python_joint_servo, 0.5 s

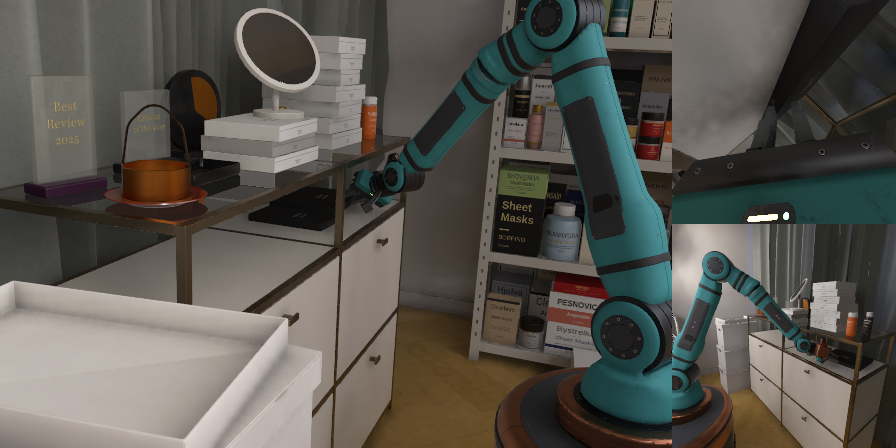R joints 31 19 118 -1 -22 38, 788 -443 32, 78 -47 -42, 63 54 55, 22. Camera 204 1258 416, 33 -91 -25, -93 -36 4
arm.servo_j([0.548, 0.336, 2.053, -0.010, -0.386, 0.667])
arm.gripper.move(0.022)

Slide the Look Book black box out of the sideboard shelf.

arm.servo_j([0.583, 0.336, 2.082, -0.153, -0.417, 0.775])
